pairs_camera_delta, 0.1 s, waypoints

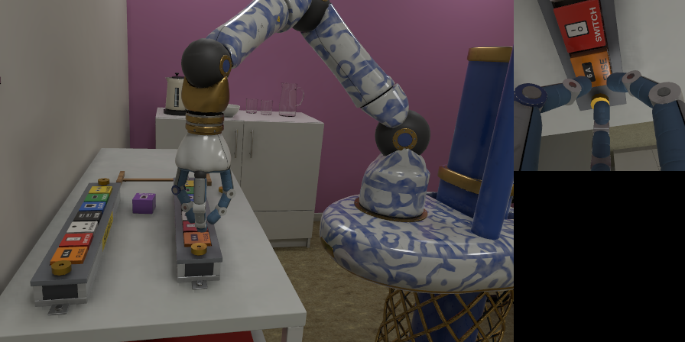R -92 80 669, -7 96 28, 87 20 -46, 22, tips 0 -18 145, 18 7 146, -16 13 146. Base. Camera 1214, 6 -96 -28

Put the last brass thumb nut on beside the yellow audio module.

position x=+0 y=-18 z=+71 rotation rx=+2.1 ry=-24.7 rz=-7.7 grip=+5 thumb thumb_x=+0 thumb_y=-4 thumb_z=+1 index index_x=+1 index_y=+3 index_z=+1 middle middle_x=-2 middle_y=-1 middle_z=+0 | base forward=+0 left=+0 turn_left=+0.0
